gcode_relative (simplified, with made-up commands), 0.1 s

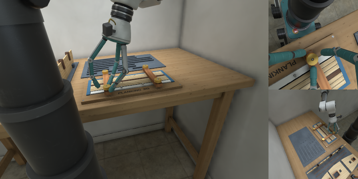R 195 -76 866, -14 32 -94, 65 74 16, 35, tips 0 -23 199, 21 12 199, -22 13 199. Base. Camera -201 -196 1070, 87 6 -49, 4 -100 -6

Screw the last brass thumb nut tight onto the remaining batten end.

G91 G1 X0.0 Y0.0 Z0.0 A0.0 B0.0 C0.0 S33.0
M100 (thumb) 0.0 2.3 0.2
M100 (index) -2.7 -1.3 -0.1
M100 (middle) 2.1 -0.8 0.0
